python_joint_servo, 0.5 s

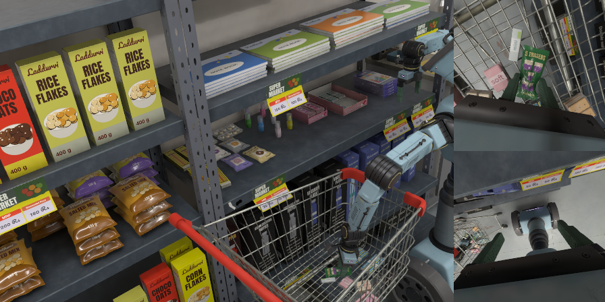R joints 121 14 -83 105 -57 95 -86, 296 8 1023, 0 0 -100, 0 -100 0, 110. L joints 52 99 -126 94 -121 9 -102, 93 635 537, 14 13 -98, 81 -59 3, 38. Torso joints 123. Camera -791 1610 1915, 74 -44 -51, -56 -82 -12
right.servo_j([2.110, 0.245, -1.453, 1.831, -0.999, 1.659, -1.497])
right.gripper.move(0.110)
left.servo_j([0.906, 1.736, -2.197, 1.642, -2.112, 0.157, -1.773])
left.gripper.move(0.038)
torso.move(0.123)

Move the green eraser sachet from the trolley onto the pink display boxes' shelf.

left.servo_j([0.932, 1.731, -2.224, 1.638, -2.149, 0.160, -1.738])
left.gripper.move(0.018)
